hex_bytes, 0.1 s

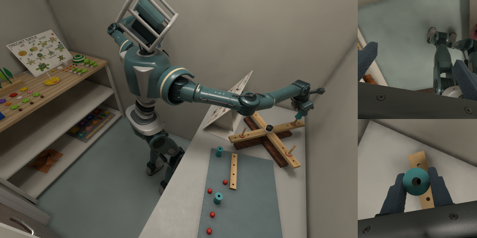R 681 665 710, 52 85 11, 19 1 -98, 32. L -178 514 1283, 0 100 1, 60 0 -80, 110. Base. Camera 865, 0 71 70, 100 0 0

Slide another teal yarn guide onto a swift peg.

7B37FE881800800800C85800800800800800800000800800800
